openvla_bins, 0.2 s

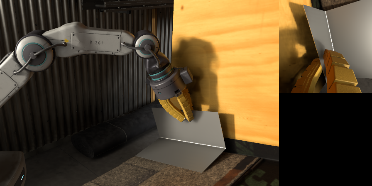R 137 69 820, 50 79 36, -56 61 -56, 5. Camera 1529, 0 -93 -36

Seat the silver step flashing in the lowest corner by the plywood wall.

135 135 136 129 128 127 0
